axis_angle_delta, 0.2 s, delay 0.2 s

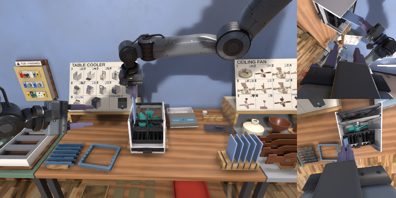R 519 15 290, 20 -15 -97, -58 -82 0, 4. L 404 246 323, 15 -92 -35, 33 -29 90, 44. Base. Camera -100 330 608, 76 -48 -44, -55 -83 -3

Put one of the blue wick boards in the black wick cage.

right position: 0.4 -0.2 -0.9; rotation: 0.79 -0.54 0.28 0.2; gripper: 0.0
left position: 0.0 0.0 0.0
base: 0.0 0.0 0.0
